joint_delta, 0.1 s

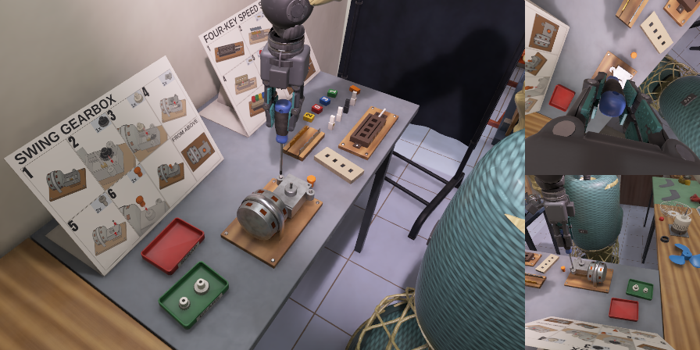R joints 159 11 49 108 -24 -68 127, 545 78 254, -1 0 -100, -95 -32 1, 31. Torso joints 395. Camera 190 639 761, 41 -56 -72, -81 -59 0

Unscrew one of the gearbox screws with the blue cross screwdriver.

R499498497507499510501469
